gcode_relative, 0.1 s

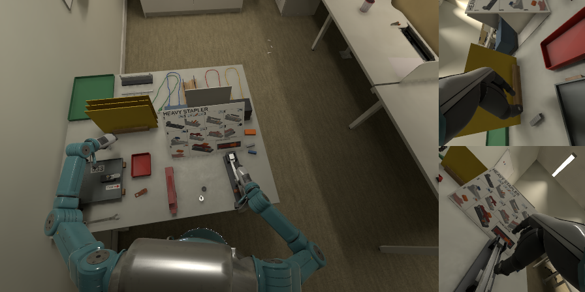R 448 -172 993, 40 14 -91, 85 31 42, 56, tips 15 -2 125, 15 96 125, 6 43 74. L 578 486 967, 28 31 -91, -74 67 0, 15, tips 15 -26 124, 15 -67 126, 6 -44 74. Base. Camera 134 -53 1966, 42 -2 -91, 4 -100 5

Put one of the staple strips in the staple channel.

T1 G91 G1 X0.0 Y0.0 Z0.0 A0.0 B0.0 C0.0 S56.0
T2 G91 G1 X0.0 Y0.0 Z0.0 A0.0 B0.0 C0.0 S15.1
M100 (base) -2.7 20.5 -0.9
